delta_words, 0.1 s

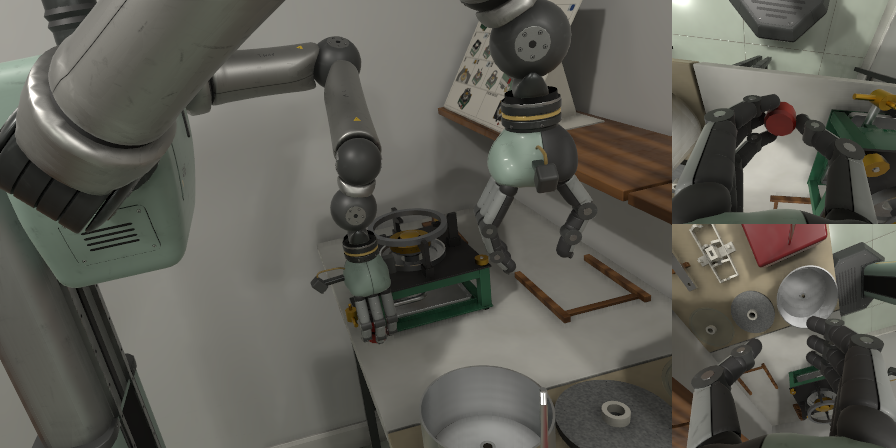R 182 305 568, -1 100 0, -100 -1 9, 51, tips 0 -35 145, 23 33 146, 0 34 147, -23 33 147. L -23 554 822, 1 100 0, -21 1 98, 30, tips 0 20 144, 23 -14 145, 0 -27 147, -23 -14 145. Base. Camera 1448, -7 38 92, 99 17 0

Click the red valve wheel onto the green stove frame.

R right 0 tipaway 0 open 1t500500500i500500501m500500500r500500499 L left 23 up 26 away 52 cw 7 close 15t500493498i500499500m500514496r500499500 B500500500
